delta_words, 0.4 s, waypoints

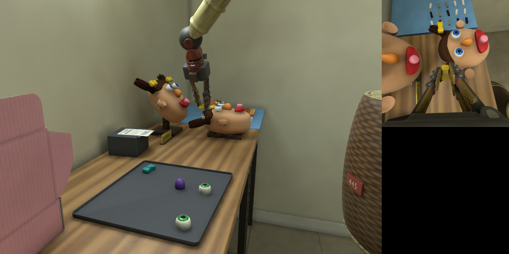R 50 199 1139, 18 88 44, 93 -1 -37, 23. Camera 360, 0 26 97, 100 0 0

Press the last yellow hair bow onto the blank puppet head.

R down 8 away 13 ccw 3 close 10
